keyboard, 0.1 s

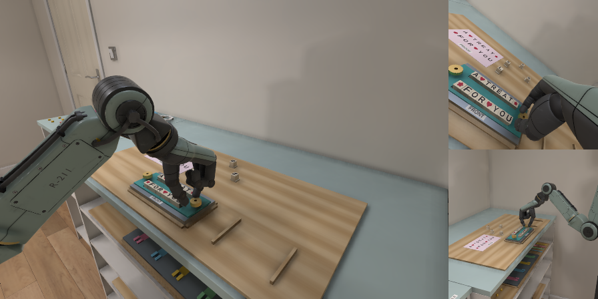R -79 303 443, 1 100 0, 65 -1 76, 5, tips 20 40 148, 21 75 149, 8 53 80, -13 50 71. Base. Camera 1220, 0 40 92, 100 1 0

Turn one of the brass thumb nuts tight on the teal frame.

> d5 s4 z5 thumb 0 -1 0 index 0 2 0 middle 0 0 4 ring 0 -1 3
